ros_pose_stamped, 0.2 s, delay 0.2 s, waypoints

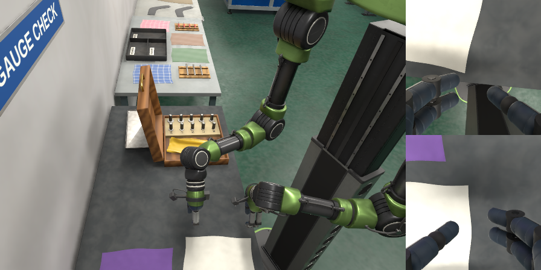R 465 -95 133, 0 0 -100, -35 -94 0, 31, tips 0 -24 145, 12 24 147, -12 24 147. L 285 -8 132, 0 -1 -100, -35 -94 1, 29, tips 0 24 146, 12 -23 147, -12 -23 147. Base. Camera 754 387 1015, -39 -64 -66, -88 46 7
right_pose: {position: {x: 0.4648, y: -0.0954, z: 0.1326}, orientation: {x: -0.984, y: 0.179, z: 0.001, w: 0.000}}
right_gripper: {position: 0.0307}
right_thumb: {thumb_x: 0.0000, thumb_y: -0.0242, thumb_z: 0.1453}
right_index: {index_x: 0.0115, index_y: 0.0235, index_z: 0.1469}
right_middle: {middle_x: -0.0115, middle_y: 0.0236, middle_z: 0.1467}
left_pose: {position: {x: 0.2847, y: -0.0076, z: 0.1317}, orientation: {x: 0.984, y: -0.177, z: 0.000, w: 0.005}}
left_gripper: {position: 0.0295}
left_thumb: {thumb_x: 0.0000, thumb_y: 0.0237, thumb_z: 0.1456}
left_index: {index_x: 0.0115, index_y: -0.0231, index_z: 0.1466}
left_middle: {middle_x: -0.0115, middle_y: -0.0227, middle_z: 0.1467}
base: {forward: 0.0000, left: 0.0000, turn_left: 0.000}

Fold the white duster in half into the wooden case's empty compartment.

right_pose: {position: {x: 0.4739, y: -0.0793, z: 0.0902}, orientation: {x: -0.984, y: 0.179, z: 0.003, w: -0.002}}
right_gripper: {position: 0.0388}
right_thumb: {thumb_x: 0.0000, thumb_y: -0.0292, thumb_z: 0.1453}
right_index: {index_x: 0.0115, index_y: 0.0275, index_z: 0.1469}
right_middle: {middle_x: -0.0115, middle_y: 0.0276, middle_z: 0.1467}
left_pose: {position: {x: 0.2933, y: 0.0091, z: 0.0894}, orientation: {x: 0.984, y: -0.177, z: -0.002, w: 0.005}}
left_gripper: {position: 0.0385}
left_thumb: {thumb_x: 0.0000, thumb_y: 0.0287, thumb_z: 0.1456}
left_index: {index_x: 0.0115, index_y: -0.0281, index_z: 0.1465}
left_middle: {middle_x: -0.0115, middle_y: -0.0278, middle_z: 0.1467}
base: {forward: 0.0004, left: 0.0011, turn_left: 0.000}
